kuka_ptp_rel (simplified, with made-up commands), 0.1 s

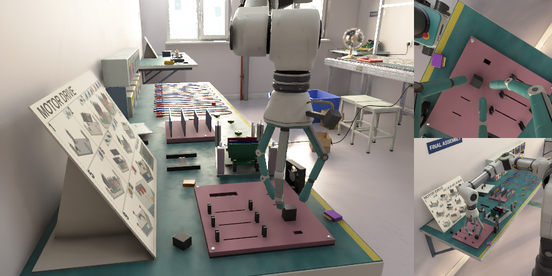R joints 86 32 -105 95 -96 73 -108, 484 -62 59, 1 0 -100, 99 -13 1, 40, tips 0 -39 200, 17 10 199, -17 10 199. Torso joints 421. Base. Camera 762 423 361, -25 -91 -32, -96 27 -1

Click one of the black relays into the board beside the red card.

PTP_REL {A1 -0.28, A2 -0.29, A3 -0.15, A4 -0.43, A5 -0.08, A6 -0.07, A7 -0.33}
GRIP(40.5)
